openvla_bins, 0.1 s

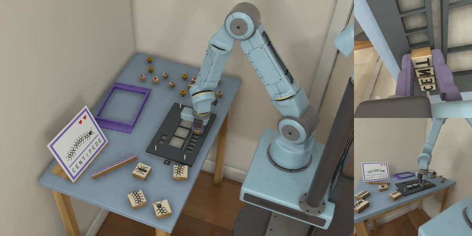R 93 48 1761, 0 69 72, -92 -27 27, 23. Base. Camera 1331, 0 -70 -72

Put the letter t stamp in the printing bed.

128 128 128 128 128 128 1 128 128 128
